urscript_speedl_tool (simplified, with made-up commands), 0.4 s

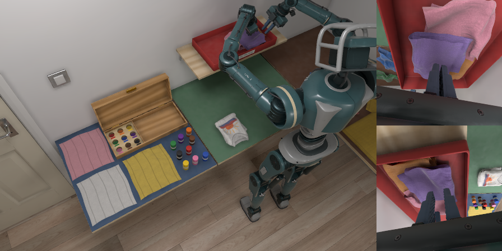R 444 1137 1357, -41 91 0, 49 22 -84, 18. L 350 1143 1338, 23 91 35, -50 -20 84, 3. Base. Camera 1570, 2 84 54, 100 -2 0

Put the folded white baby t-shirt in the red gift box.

right: speedl(in_tool([-0.002, -0.013, 0.003, -0.01, 0.01, 0.00]), a=5)
right: rq_move(213)
left: speedl(in_tool([0.011, -0.026, -0.020, 0.00, 0.09, 0.01]), a=5)
left: rq_move(240)
set_base([0.000, 0.000, 0.000])
